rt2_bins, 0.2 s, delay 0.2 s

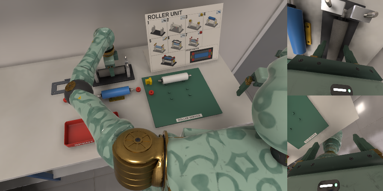R 350 -177 1067, 0 0 -100, -9 -100 0, 110. L 558 435 915, -1 0 -100, 96 29 -1, 56. Base. Camera -5 225 1584, 52 3 -85, 7 -100 0

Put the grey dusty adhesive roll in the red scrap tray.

0 128 128 128 128 128 128 0 128 128 126 128 128 128 125 128 128 128
